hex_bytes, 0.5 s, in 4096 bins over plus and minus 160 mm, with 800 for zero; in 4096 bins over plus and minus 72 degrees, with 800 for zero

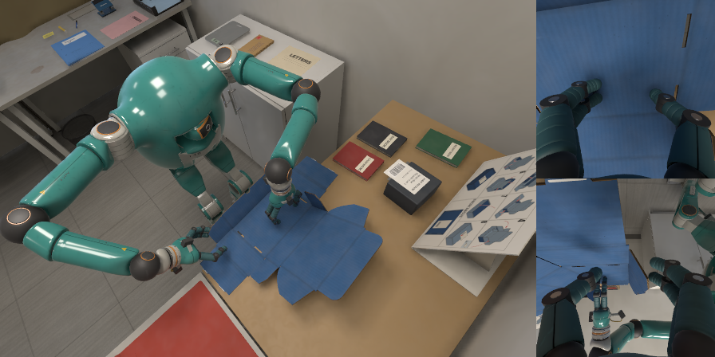R -291 834 326, 49 70 52, -73 1 69, 66, tips 0 -42 146, 12 41 146, -12 41 147. L -63 859 428, -1 100 -1, 79 1 61, 66, tips 0 43 145, 12 -41 147, -12 -41 147. Base. Camera 1678, -12 83 54, 99 14 0

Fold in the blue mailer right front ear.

6F65BF8A38008008007A58008008008008008008008008007FF8037FC80080080078B8007F880D800800800800800800800800800
